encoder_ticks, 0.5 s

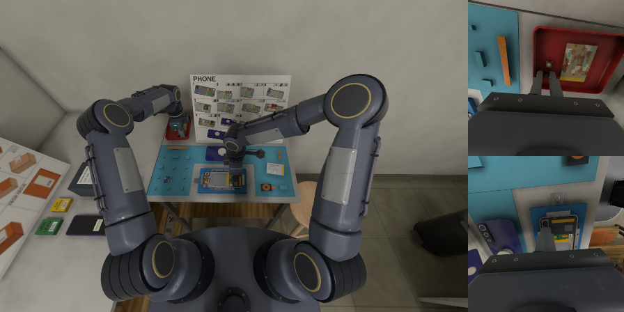R joints -11 49 24 106 -49 50 -21, 400 -6 796, 0 0 -100, -100 1 0, 0. L joints 11 61 14 57 -35 68 -76, 624 253 782, -3 0 -100, 100 5 -3, 14. Torso joints 442. Base. Head 0 56. Camera 43 0 1444, 56 0 -83, 0 -100 0
1918,2605,2319,3256,1493,2618,1811,0,2173,2738,2212,2692,1648,2827,1182,14,442,0,0,2048,2048,2685

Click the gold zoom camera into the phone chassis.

1925,2551,2328,3259,1542,2653,1835,40,2173,2735,2212,2695,1648,2827,1182,14,442,0,0,2048,2047,2684
